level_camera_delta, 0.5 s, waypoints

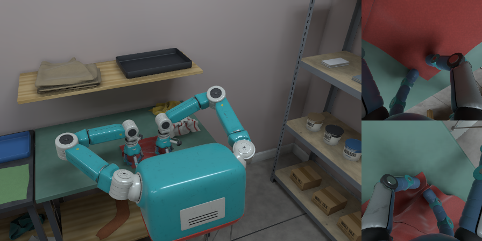R -84 1048 1253, 0 100 0, -93 -1 -38, 12, tips 0 -13 120, 92 0 112, 0 12 120, -92 0 111. L -237 1047 1192, 0 100 1, 93 -1 37, 18, tips 0 17 122, 96 0 108, 0 -15 121, -96 0 108. Base. Camera 1858, 0 55 83, 100 0 0

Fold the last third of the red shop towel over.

R500503500500500500518t500495502i503500497m500505502r497500497 L500502500500500500509t500501501i500500500m500499501r500500500 B500500500
